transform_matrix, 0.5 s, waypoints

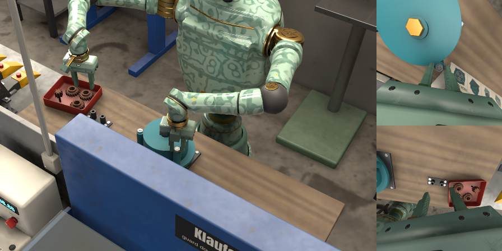R 453 -345 220, 0 0 -100, 37 -93 0, 48. L 472 74 154, 0 0 -100, -36 93 0, 26. Base. Camera 1424 693 1404, -60 -37 -71, -54 84 3
right matrix: 0.928 0.373 -0.001 0.453 0.373 -0.928 0.004 -0.345 0.001 -0.004 -1.000 0.220; gripper: 0.048
left matrix: -0.934 -0.358 0.004 0.472 -0.358 0.934 0.003 0.074 -0.005 0.001 -1.000 0.154; gripper: 0.026
base: 0.000 0.000 0.000

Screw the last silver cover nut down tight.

left matrix: -0.853 -0.522 0.003 0.472 -0.522 0.853 -0.003 0.074 -0.001 -0.004 -1.000 0.154; gripper: 0.000
